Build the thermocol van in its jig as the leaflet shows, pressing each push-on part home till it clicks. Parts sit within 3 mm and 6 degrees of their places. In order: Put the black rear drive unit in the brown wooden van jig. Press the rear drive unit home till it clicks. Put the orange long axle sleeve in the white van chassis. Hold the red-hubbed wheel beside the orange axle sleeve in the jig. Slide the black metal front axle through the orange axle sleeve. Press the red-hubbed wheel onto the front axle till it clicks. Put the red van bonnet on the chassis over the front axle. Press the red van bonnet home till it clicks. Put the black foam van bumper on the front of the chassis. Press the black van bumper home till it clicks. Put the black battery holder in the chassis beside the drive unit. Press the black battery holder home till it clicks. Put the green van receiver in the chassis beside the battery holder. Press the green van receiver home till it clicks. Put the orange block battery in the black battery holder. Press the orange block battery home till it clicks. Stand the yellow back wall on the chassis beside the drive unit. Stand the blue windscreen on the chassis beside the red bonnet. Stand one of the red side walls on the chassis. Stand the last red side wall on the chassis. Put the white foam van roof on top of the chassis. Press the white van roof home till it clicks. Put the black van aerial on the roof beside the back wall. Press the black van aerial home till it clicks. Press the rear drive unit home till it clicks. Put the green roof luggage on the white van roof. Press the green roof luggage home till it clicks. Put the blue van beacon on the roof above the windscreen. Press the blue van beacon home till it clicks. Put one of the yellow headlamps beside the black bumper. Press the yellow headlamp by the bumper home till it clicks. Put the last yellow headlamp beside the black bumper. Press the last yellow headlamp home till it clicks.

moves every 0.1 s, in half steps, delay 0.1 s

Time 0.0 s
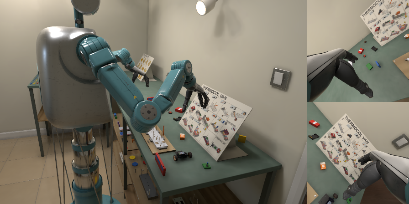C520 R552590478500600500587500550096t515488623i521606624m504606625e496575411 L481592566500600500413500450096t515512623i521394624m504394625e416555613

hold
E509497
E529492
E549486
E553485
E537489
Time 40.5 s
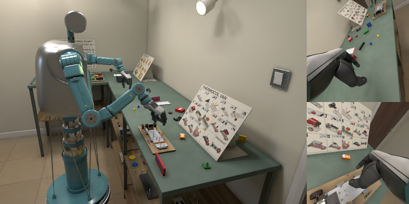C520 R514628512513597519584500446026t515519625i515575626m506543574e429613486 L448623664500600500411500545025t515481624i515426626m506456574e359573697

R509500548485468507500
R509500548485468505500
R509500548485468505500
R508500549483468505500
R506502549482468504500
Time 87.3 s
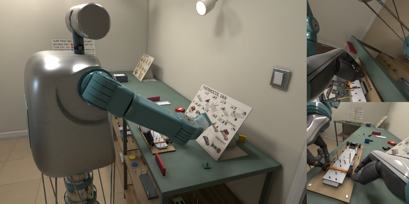C520 R528644490447584489480500598001t515535624i516558626m506544574e529586412 L500643483529595510467500594001t515465625i516441625m507456575e433585554

R491504496 L511500502
R491504496 L509500504
R489506495 L510498507
R489506495 L510498507i499498501
R487508494t504499501 L513498506499500497500
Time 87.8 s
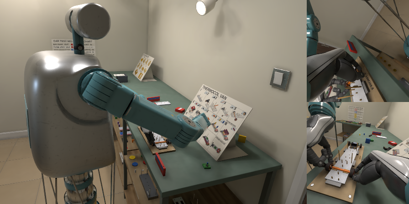C520 R527644489447584490481500598001t512536624i516559626m506544574e529587410 L502643483528596510467500594000t515465625i517443625m507456575e434585554

R486508496 L514498507
Rt505498502 Li498495502
Rt506497502
Li497494502
Rt507497501 Li497493501
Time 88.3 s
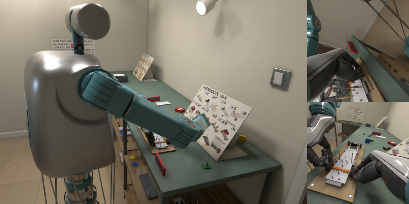C520 R527644489447584490481500598000t512536624i516559626m506544574e529587410 L502643483528596509468501595000t515465625i517445625m507456575e434585554

Rt508497501
R484510494t508496501 L513500509i497492501
R483510493t509496501i500499500 L516498508
R480512494 L519498511i496492502
R478512493t510495501 L521498512502498497500i496491502
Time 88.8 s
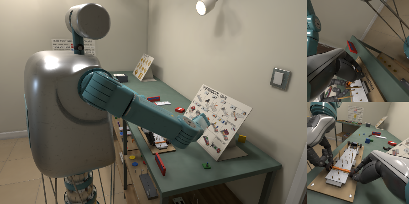C520 R527644489448585491481499598000t512536624i516559626m506544574e529587409 L502643483527596509468501595000t515465625i516444625m507456575e435585554

Rt511495501
Ri500498499 Li496489502
Rt512495501
R478512493t512494501 Li495488502
Rt513494501
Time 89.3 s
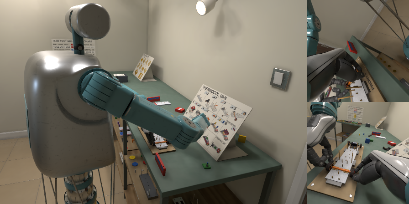C520 R527644489448585491481499598001t512536623i516559625m506544574e529587409 L502643483527596509469500595000t515465625i516444625m507456575e435584554

R480512494t514490501i500502499 L519498511i495488502
R485510497t514490502 L513498509i495487503
R490506501t515489502i500504500 L507498507
R494504501 L504498505i495487502
R497504501t505498501i500501500 L502500501
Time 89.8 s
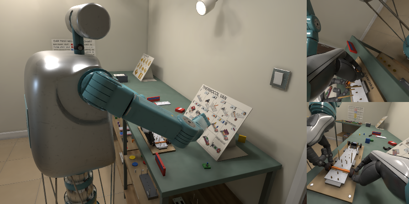C520 R528644490447584490480500598006t516531624i516562625m506544574e529587411 L501643484528596509468500595001t515465625i516441626m507456575e434585554

R497504501t500506499i500495499m500500498 L503500499i495489501
R499504502t499510498i501491498m500500497 L501500498
R503504502t500509498i501493498m500500497 L497500498
R508502503t500494502i499505502m500500502 L492502497i497498500
Rt499491502m500500502 Li500506499
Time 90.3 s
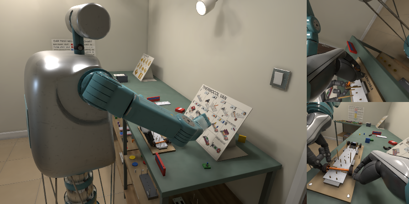C520 R528645490447584489480500598000t516539623i517555623m506544571e528587413 L500643483529595510467500595007t515465625i514430628m507456575e433585554

Rt499492502 Li501510498
Rm500500501 Li501509498
hold
hold
Li500501500
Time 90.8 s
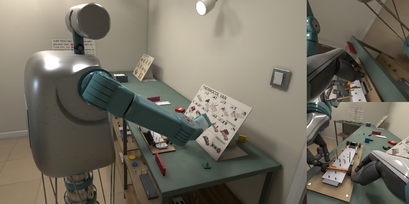C520 R529645490447584489480500598007t515531625i515562626m506544574e528587413 L500643483529595510467500594002t515465625i516440626m507456575e433586554

hold
hold
hold
hold
hold
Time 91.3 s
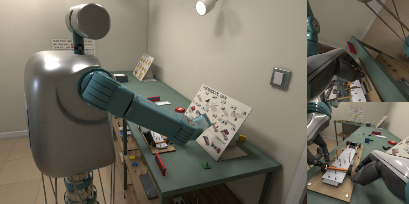C520 R529645490447584489480500598007t515531625i515562626m506544574e528587413 L500643483529595510467500594001t515465625i516441626m507456575e433586554

hold
hold
hold
hold
hold
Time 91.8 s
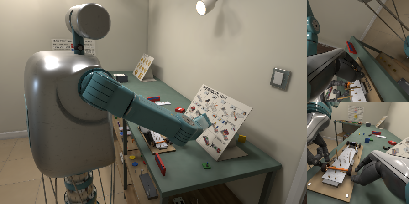C520 R529645490447584489480500598007t515531625i515562626m506544574e528587413 L500643483529595510467500594001t515465625i516441626m507456575e433586554

hold
hold
hold
hold
hold
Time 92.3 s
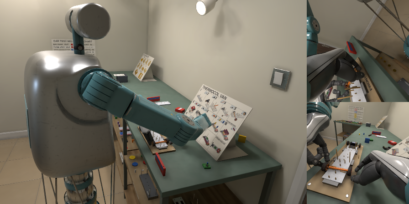C520 R529645490447584489480500598007t515531625i515562626m506544574e528587413 L500643483529595510467500594001t515465625i516441626m507456575e433586554

hold
hold
hold
hold
hold
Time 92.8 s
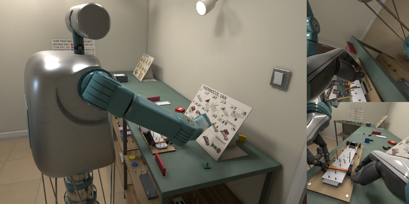C520 R529645490447584489480500598007t515531625i515562626m506544574e528587413 L500643483529595510467500594001t515465625i516441626m507456575e433586554

hold
hold
hold
hold
hold
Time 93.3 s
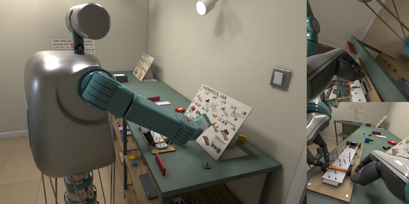C520 R529645490447584489480500598007t515531625i515562626m506544574e528587413 L500643483529595510467500594001t515465625i516441626m507456575e433586554

hold
hold
hold
hold
hold
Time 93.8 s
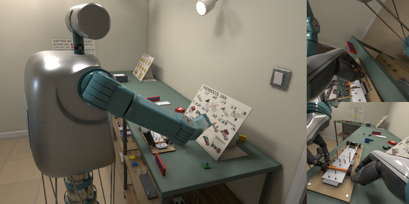C520 R529645490447584489480500598007t515531625i515562626m506544574e528587413 L500643483529595510467500594001t515465625i516441626m507456575e433586554

hold
hold
Lt500502500i500499500
Lt500507500i499493500
Lt500513500i499488500
hold
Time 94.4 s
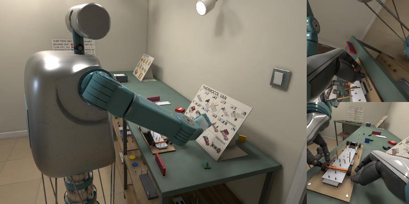C520 R529645490447584489480500598007t515531625i515562626m506544574e528587413 L500643483529595510467500594010t515471625i515436626m507456575e433586554

Li500493500
hold
hold
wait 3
L501500498
L507496490
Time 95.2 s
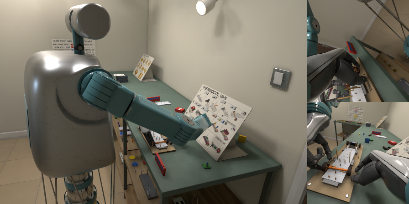C520 R529645490447584489480500598007t515531625i515562626m506544574e528587413 L500643483529595510467500594021t515478625i515429626m507456575e433586554

L515494481
L521494483
L522496493
L518498502
L513498506
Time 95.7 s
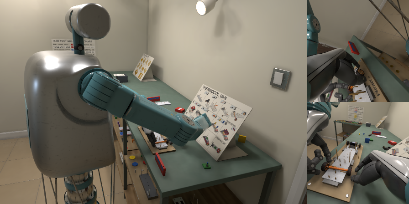C520 R529645490447584489480500598007t515531625i515562626m506544574e528587413 L504642480529595510467500594021t515478625i515429626m507456575e437585551

L504498508
L499500509
L496502509
L494502508
L497500505
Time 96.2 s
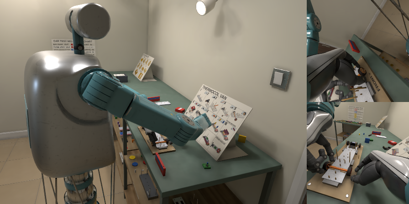C520 R529645490447584489480500598007t515531625i515562626m506544574e528587413 L505642482529595510467500594021t515478625i515429626m507456575e436585552

hold
L501498498
L501496496
L501496496
hold
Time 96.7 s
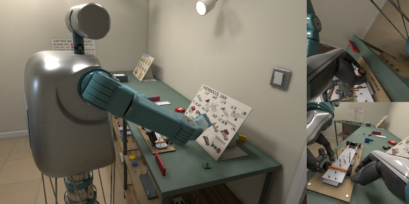C520 R529645490447584489480500598007t515531625i515562626m506544574e528587413 L505641482529595510467500595021t515478625i515429626m507456575e437585552

hold
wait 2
R500484500 L500482500t500503500i500497500
R501464498 L500464500t500509500i500491500
R508438488501506491500 L500448500t500512500i500488500
R513424473502512482500e533458421 L499440502500498500500
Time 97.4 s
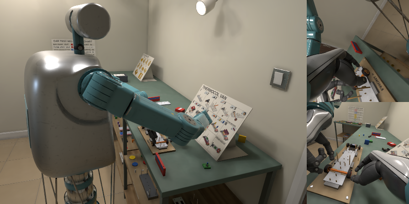C520 R529637490449585490482500598007t515531625i515562626m506544574e531584408 L505635482529595510467500594031t515485625i515421626m507456575e437582554

R521426447504516476500 L498450518499486502500
R530438426503518473500 L497466537498474503500
R535452415503520473500 L497482551499466504500
R538464410502520472500 L495490557499464504500
R541476407500518471500 L495494557498464503500
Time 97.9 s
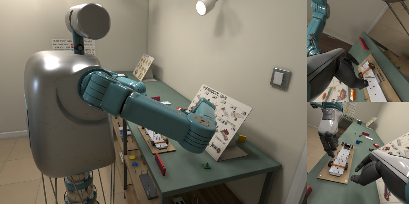C520 R538623471471596500499500600007t515531625i515562626m506544574e534572379 L504626492524596515446500584039t515490625i515416626m507456575e432579559

R542484405500518471500 L495496557498462503500
R542494405497520472500 L494498559498462503500
R541502410497520472500 L494498559498464503500e467494517
R532510430496514478500 L494498559496464502500e468494515
R521516454496510485500 L495498557496464502500
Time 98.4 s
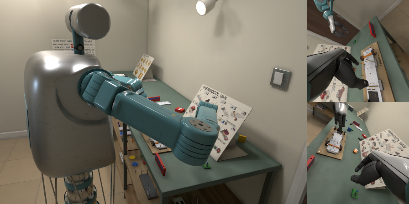C520 R550621447496600501516500599007t515531625i515562626m506544574e526564356 L502625508515597519421500561039t515490625i515416626m507456575e423578563

R510512478498506492500 L496500560498464503500
R503504492 L496500560498462503500
L494500559496462502500
L494500559497464501500
L496500560497464501500
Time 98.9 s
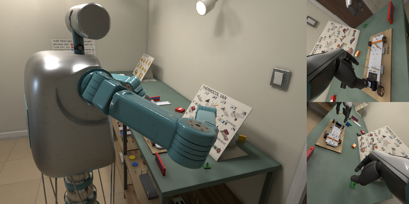C520 R551623444500600500519500598007t515531625i515562626m506544574e525563353 L500625524506598519405500531039t515490625i515416626m507456575e415578565

L496502560497464501500
L494502559496462502500
L494500559496462499500
L494502559496464499500
L494502559497464501500
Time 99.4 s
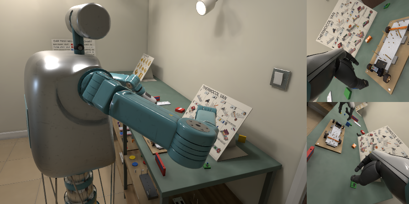C520 R551623444500600500519500598007t515531625i515562626m506544574e525563353 L499625540500599515400500496039t515490625i515416626m507456575e410578566

L494502559497462501500e489492505
L496502560496462499500
L495502562497464498500
L493504560497464498500
L494504559497464498500
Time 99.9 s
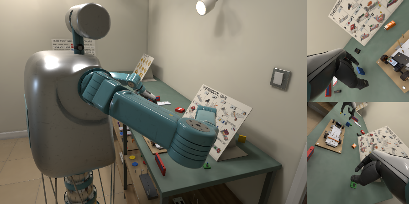C520 R551623444500600500519500598007t515531625i515562626m506544574e525563353 L497626557496599510409500459039t515490625i515416626m507456575e408577567

L494504559498464499500
L494504559498464499500
L493506560497462498500
L493506560497462498500
L494506559498464496500
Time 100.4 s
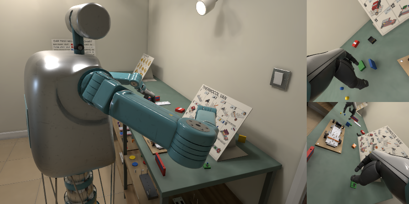C520 R551623444500600500519500598007t515531625i515562626m506544574e525563353 L496628572494600505426499433039t515490625i515416626m507456575e408578567

L494506559498464496500
L493506558499464497500
L493508558499464497500e513498499
L493508558498462496500e514498500
L494508559498462496500
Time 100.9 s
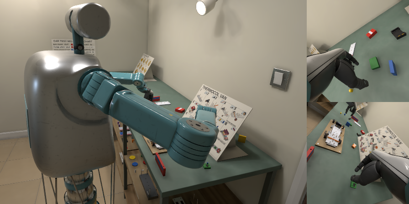C520 R551623444500600500519500598007t515531625i515562626m506544574e525563353 L494629588497600501453500412039t515490625i515416626m507456575e410578566

L494512559499464497500
L493514558501464496500
L493516553501464496500
L494516542499472497500
L497512529501480498500
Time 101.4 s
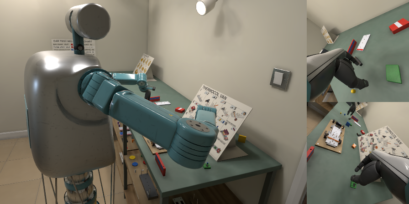C520 R551623444500600500519500598007t515531625i515562626m506544574e525563353 L493633602499600499483499402039t515490625i515416626m507456575e416580564

hold
L501502503
hold
L500500500500500500500
L500500500 B500501499
B501506492
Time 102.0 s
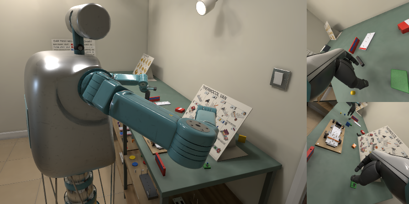C520 R551623444500600500519500598007t515531625i515562626m506544574e525563353 L493634604500600500487500401039t515490625i515416626m507456575e417580564

R500500500 B504517480
B507529465
B509539452
B511547442
B513553435
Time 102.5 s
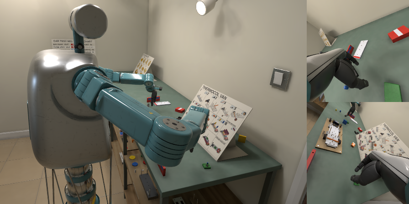C520 R543623441500600500536500593007t515531625i515562626m506544574e505563356 L514634608500600500470500405039t515490625i515416626m507456575e430580580

B515557431
B515558430
B514556432
B513551437
B512544445
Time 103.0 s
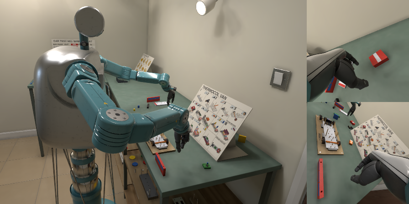C520 R532623440500600500556500583007t515531625i515562626m506544574e472563367 L543634610500600500448500414039t515490625i515416626m507456575e458580603

B509536455
B506525468
B503514483
hold
hold
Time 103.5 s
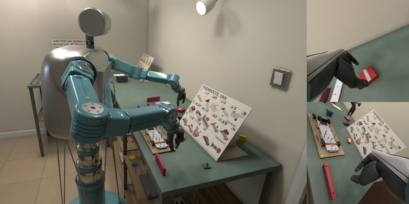C520 R528623441500600500565500576007t515531625i515562626m506544574e460563374 L556634608500600500440500420039t515490625i515416626m507456575e471580611

hold
hold
hold
hold
hold
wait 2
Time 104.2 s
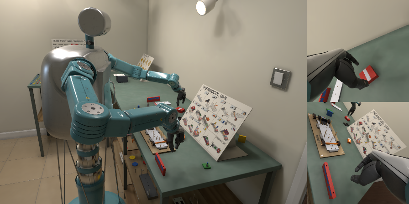C520 R528623440500600500565500576007t515531625i515562626m506544574e460563374 L556634608500600500440500420039t515490625i515416626m507456575e470580610

hold
L500516500
L500534502500502498500
L500544502
L498544502
L500534500
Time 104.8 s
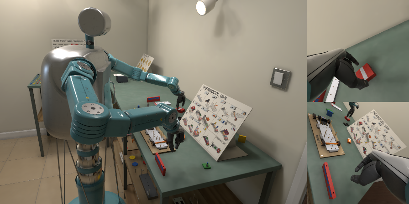C520 R528623440500600500565500576007t515531625i515562626m506544574e460563374 L556643608500600500439500421039t515490625i515416626m507456575e470584609

L500524498
L500512498
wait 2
Lt500497500i500502500
Lt500491500i500507500
Lt500488500i500511500
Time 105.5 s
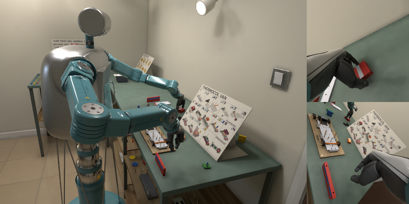C520 R528623440500600500565500576007t515531625i515562626m506544574e460563374 L556646608501600500439500421032t515485625i515420626m507456575e470585608

Lt500489500i500512500
Lt500490500i500511500
Lt501499499i501504499m500500499
Lt501495498i501507498m500500497
Lt501491497i501510497
L500498500i501509498m500500497
